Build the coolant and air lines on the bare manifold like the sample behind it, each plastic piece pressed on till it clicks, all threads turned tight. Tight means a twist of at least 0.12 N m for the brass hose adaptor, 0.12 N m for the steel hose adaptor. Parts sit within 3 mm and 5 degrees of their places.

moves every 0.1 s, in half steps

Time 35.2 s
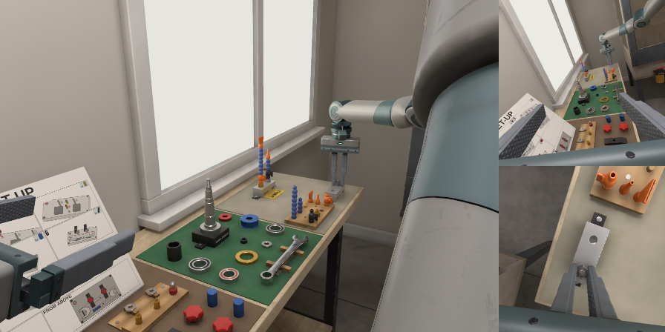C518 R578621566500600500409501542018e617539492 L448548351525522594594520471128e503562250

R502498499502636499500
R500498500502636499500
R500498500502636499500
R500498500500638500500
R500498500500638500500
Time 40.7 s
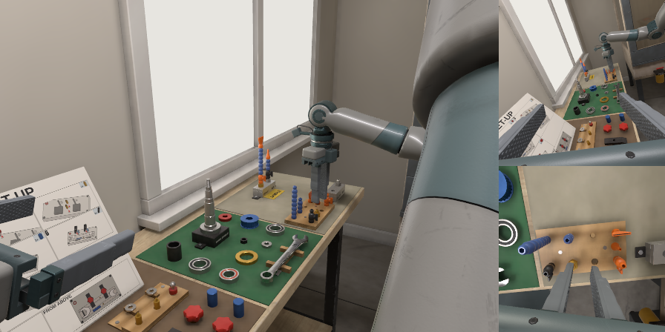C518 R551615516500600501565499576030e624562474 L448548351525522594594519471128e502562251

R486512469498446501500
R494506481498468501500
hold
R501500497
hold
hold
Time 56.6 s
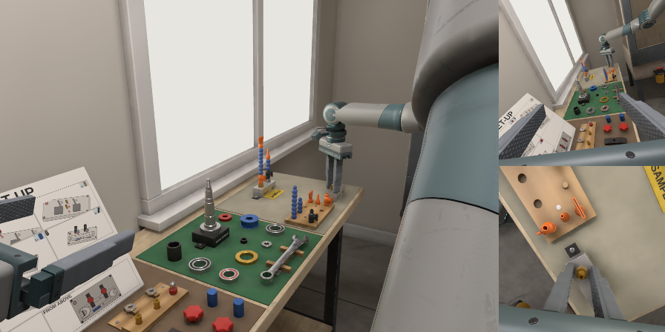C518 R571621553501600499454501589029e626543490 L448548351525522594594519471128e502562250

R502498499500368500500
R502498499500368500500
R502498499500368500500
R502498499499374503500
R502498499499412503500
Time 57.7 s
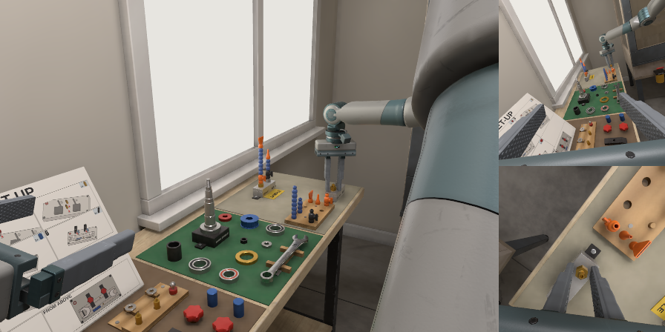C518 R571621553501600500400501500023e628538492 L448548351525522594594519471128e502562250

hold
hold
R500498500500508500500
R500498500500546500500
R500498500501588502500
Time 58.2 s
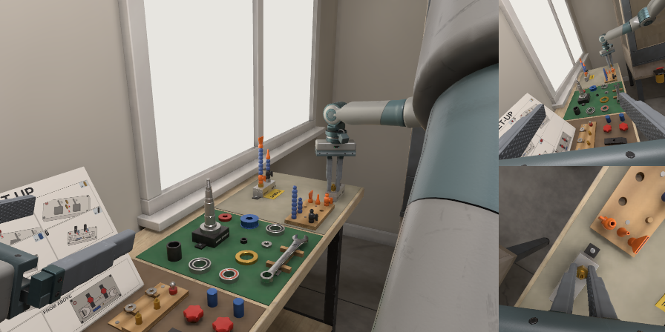C518 R571621553501600499401501515018e628539492 L448548351525522594594520471128e502562250

R500498500502618499500
R502498499502630499500
R502498499502634499500
R502498499502634499500
R500498500502632499500
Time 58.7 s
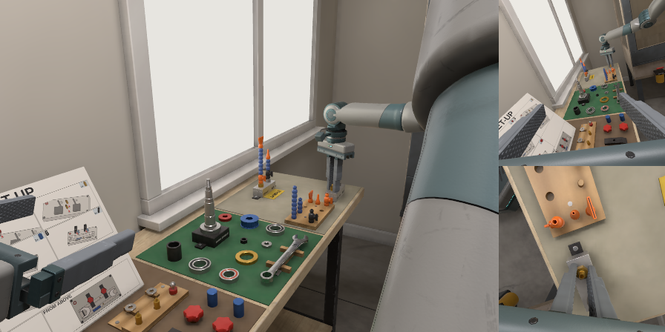C518 R571621553500600499457501590018e626542490 L448548351525522594594519471128e502562250

R500498500502632499500
R500498500502632499500
R500498500502634499500
R500498500502634499500
R500498500502634499500e482512490
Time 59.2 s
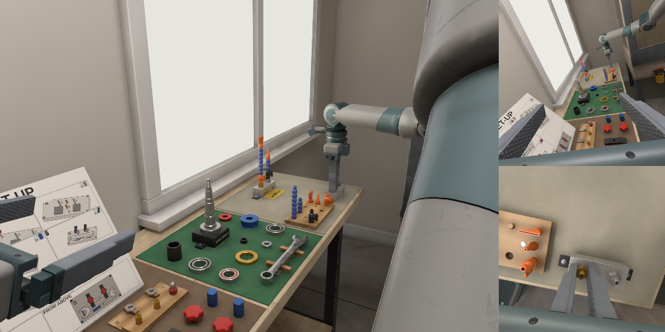C518 R571621553500600499553500585018e624546487 L448548351525522594594520471128e502562250

R500498500502632499500
R500498500502632499500
R500498500502632499500
R500498500502634499500
R500498500502634499500
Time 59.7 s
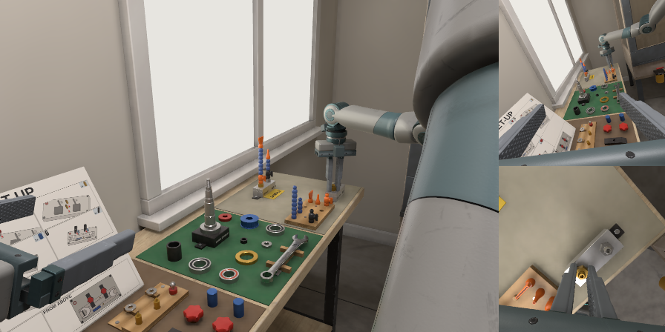C518 R571621553500600500600500501018e620550484 L448548351525522594594520471128e502562250

R499498498502634499500
R500498500502632499500
R499498498502632499500
R500498500500632500500
R500498500500632500500
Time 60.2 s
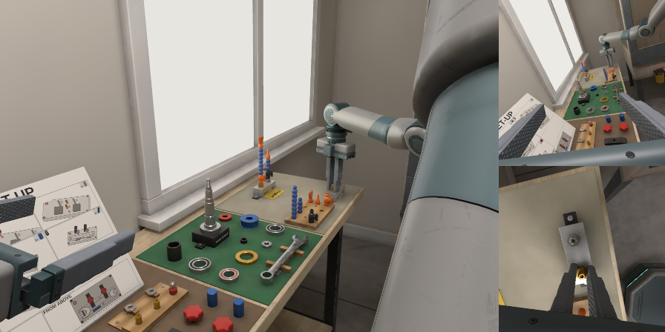C518 R571621553500600499554499416018e614554480 L448548351525522594594520471128e502562250

R500498500502634499500
R500498500502634499500
R499498498502634499500e464506488
R499498498500626500500
R499498498500588500500
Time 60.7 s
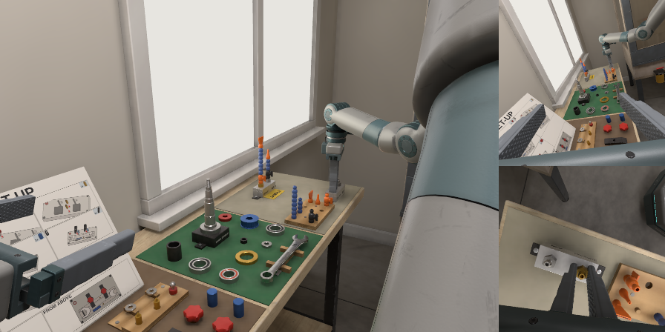C518 R571621553500600500460500408018e607556477 L448547351525522594594520471128e503562251

R500498500500544500511
R500498500500514500500
hold
hold
R504498498500492500500
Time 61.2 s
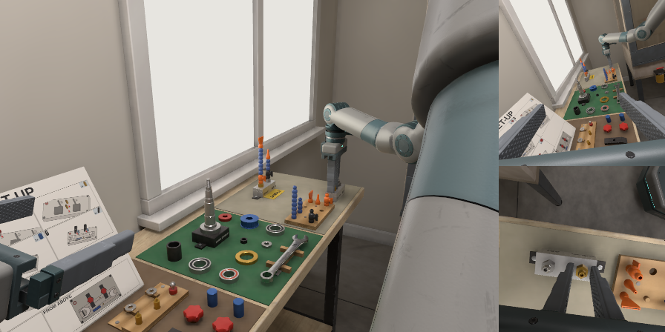C518 R571621553500600500450500414029e605556476 L448548351525522594594519471128e503562250

R504498498500454500500
R504498498500412500500
R504498498500382500500
R502498499500372500500
R502498499498368501500
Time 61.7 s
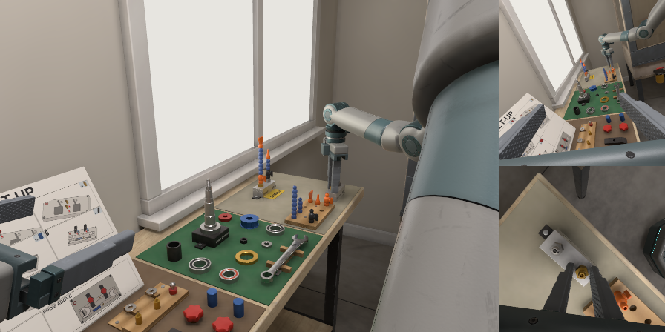C518 R571621553501600500519500402029e610556478 L448548351525522594594519471128e503562251

R502498499498368501500
R502498499498368501500
R501498497499368503500
R502498499499368503500
R502498499498368501500e530478522
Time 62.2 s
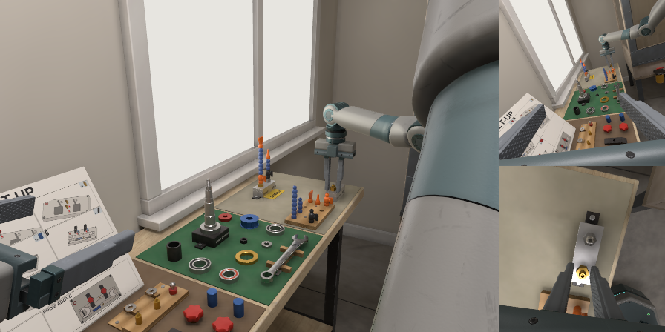C518 R571621553501600500593499464029e616553482 L448548351525522594594519471128e503562251

R502498499498368501500
R504498498498368501500
R503498497498368501500
R502498499498368501500
R502498499501368502500
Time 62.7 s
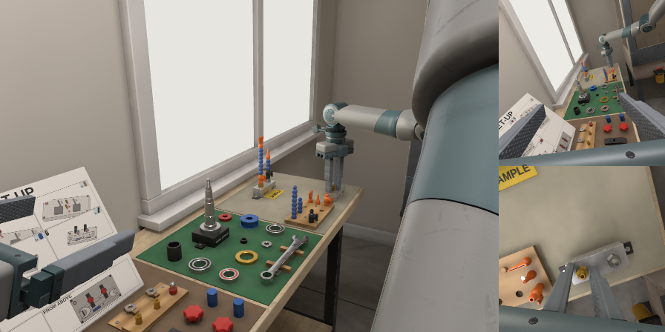C518 R571621553501600500581500559029e622548486 L448547351525522594594519471128e502562250

R502498499499366503500
R501498497498366501500
R502498499500368500500
R502498499500368500500
R502498499501368502500
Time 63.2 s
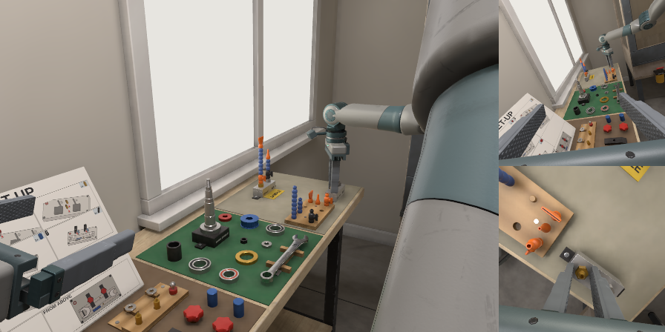C518 R571621553501600500493500600029e625544489 L448548351525522594594520471128e502562250

R501498497498368501500
R501498497498368501500
R502498499498368501500
R502498499499368503500
R501498497499366503500
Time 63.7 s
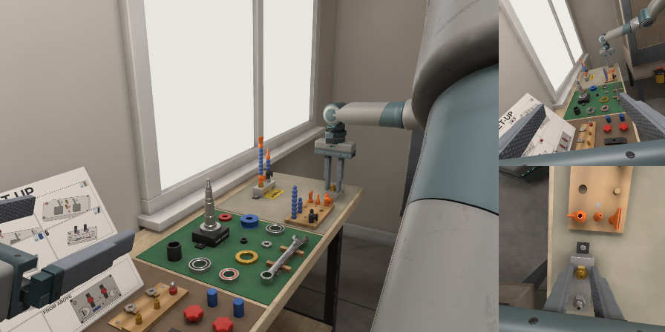C518 R571621553500600499412501548029e627540491 L448548351525522594594519471128e502562250

R502498499501374502500
R502498499500412500500
R502498499500454500500
hold
hold
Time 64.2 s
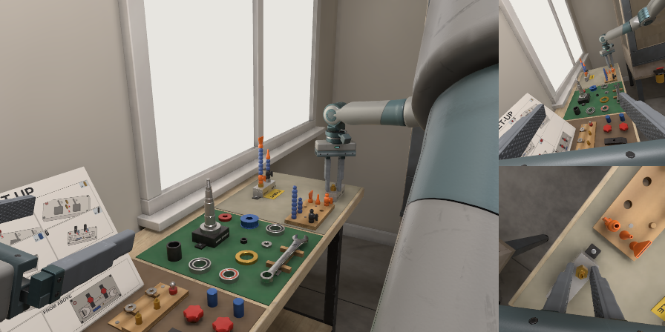C518 R571621553501600500400501500029e628538492 L448548351525522594594519471128e502562250

hold
R501498497500502500471
hold
hold
hold
R501498497500508500500
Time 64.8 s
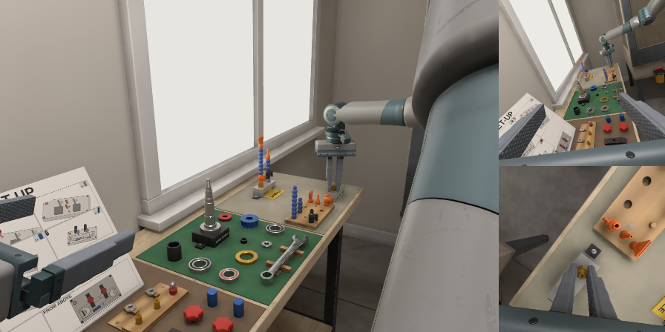C518 R571621553501600500400501501018e628538492 L448548351525522594594520471128e502562250

R501498497500546500500
R501498497500588500500
R501498497500620500500
R499498498502632499500
R499498498502636499500
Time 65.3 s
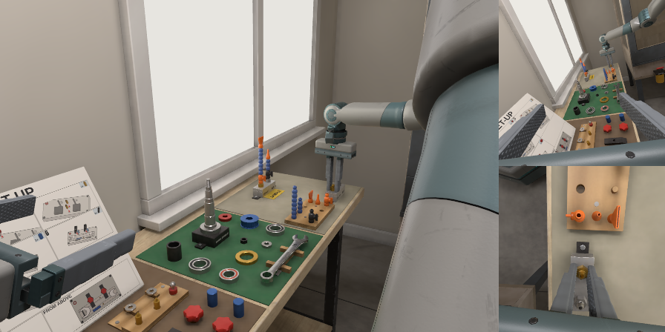C518 R571621553500600500426500567018e627541491 L448547351525522594594520471128e502562250

R499498498500638500500
R499498498500638500500
R499498498500638500500
R499498498499636498500
R499498498499636498500
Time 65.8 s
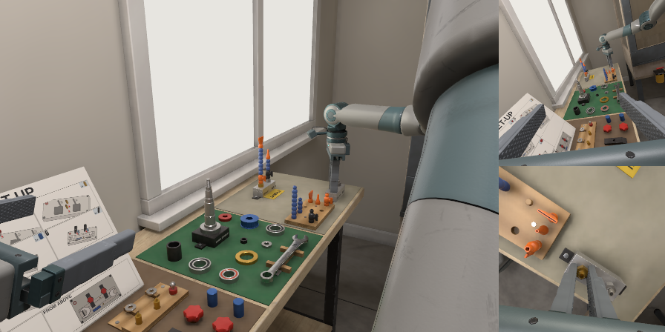C518 R571621553500600500519500598018e625545488 L448547351525522594594520471128e502562250

R499498498500638500500
R500498500500638500500
R500498500500638500500
R500498500500636500500e477512488
R500498500500636500500
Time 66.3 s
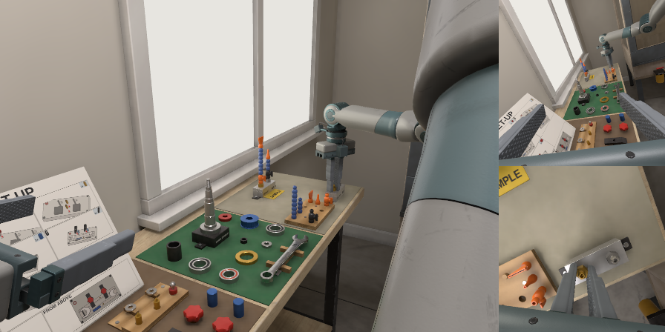C518 R571621553500600500594500533018e622549485 L448547351525522594594520471128e502562250

R500498500500638500500
R500498500500638500500
R500498500502638499500
R500498500501636497500
R500498500500636500500
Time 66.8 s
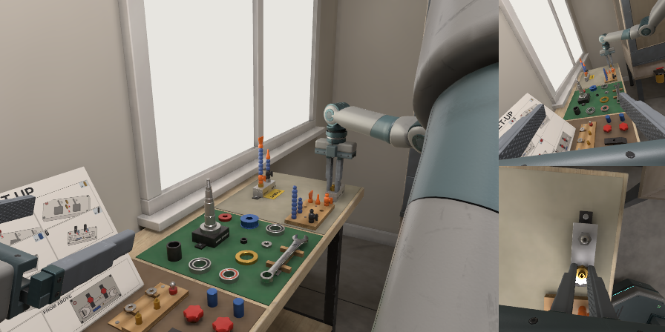C518 R571621553500600500577500436018e617553481 L448548351525522594594520471128e502562250

R500500500500636500500
R500500500500638500500
R500500500500638500500
R502500499499634498500e464506488
R502500499499614498500
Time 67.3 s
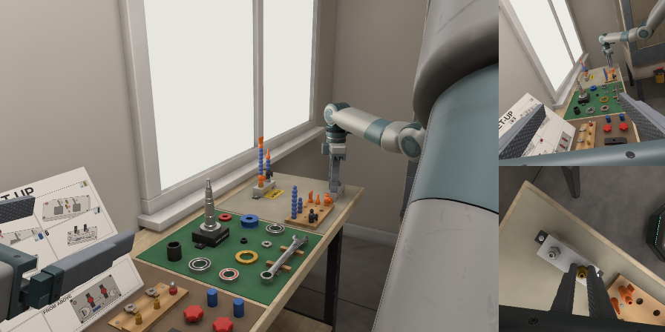C518 R571621553500600500486500401018e609556477 L448548351525522594594519471128e502562250

R502500499500588500500
R502500499500564500500
R502500499500546500500
R501500497500528500500
hold
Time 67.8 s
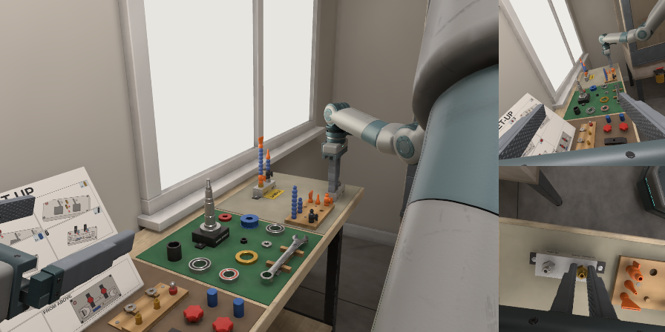C518 R571621553500600500449500414018e606557476 L448548351525522594594520471128e502562250

hold
hold
R502500499500504500512
hold
hold
hold
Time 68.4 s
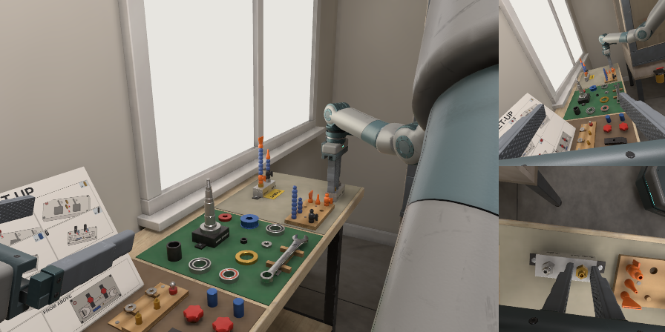C518 R571621553500600500447500415030e605557476 L448548351525522594594519471128e502562250

hold
hold
R501482497
R500464496502494499500
R498454486506474495500
R494456472514450492500
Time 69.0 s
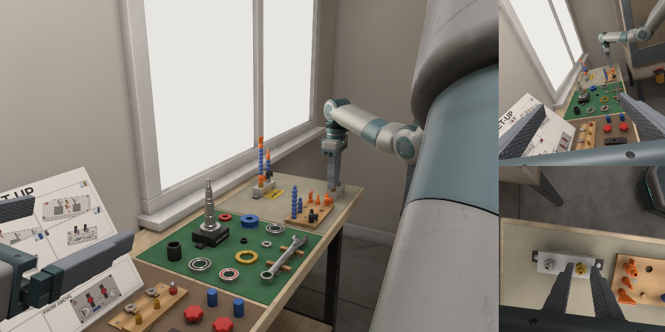C518 R571617553501600501451502413030e606558475 L448548351525522594594519471128e502562250

R489462457520424486500e546540466
R484468446524404485500e564544462
R481474438527392481500e580542464
R477480436528386480500e588536467
R475486435528386480500e595526472
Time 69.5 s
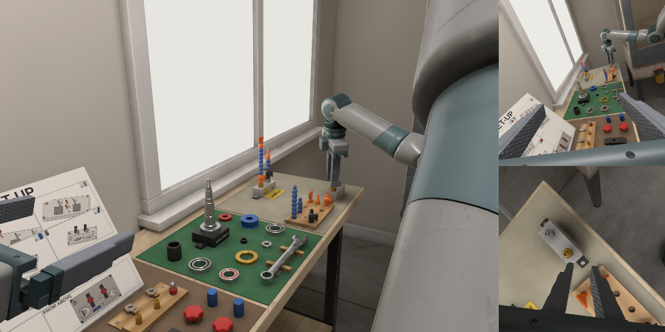C518 R567610542505597523519522404030e621568467 L448548351525522594594519471128e503562250

R472488434528384480500e601514480
R470490434529384482500e604502488
R469492433527384483500e606490496
R469496433527384483500e605478503
R469498431528384480500e602466511
